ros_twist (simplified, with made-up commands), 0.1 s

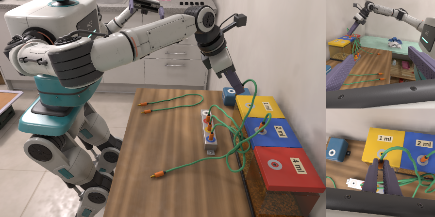R 654 -192 224, 54 21 -81, 12 -98 -18, 12. L 313 279 306, 19 -98 -7, -95 -20 24, 128. Base. Camera 482 -857 603, -7 81 -58, 100 9 1

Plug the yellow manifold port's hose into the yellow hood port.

right_twist: {linear: {x: 0.111, y: 0.037, z: -0.005}, angular: {x: -0.35, y: -0.83, z: 0.16}}
right_gripper: {position: 0.000}
left_twist: {linear: {x: 0.000, y: 0.000, z: 0.000}, angular: {x: 0.00, y: 0.00, z: 0.00}}
left_gripper: {position: 0.128}
cmd_vel: {linear: {x: 0.000, y: 0.000}, angular: {z: 0.00}}
